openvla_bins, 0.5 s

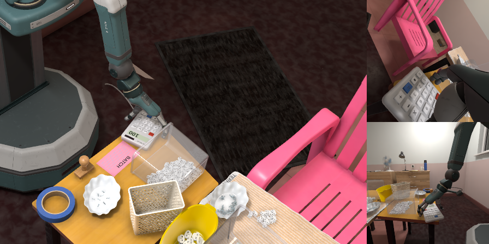R -125 15 2020, -19 74 64, 92 37 -16, 96, tips 15 -23 117, 21 114 120, 4 116 120. Camera 1581, 12 -63 -76

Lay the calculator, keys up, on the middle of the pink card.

128 129 126 128 128 128 255 128 129 128 128 122 131 128 123 130
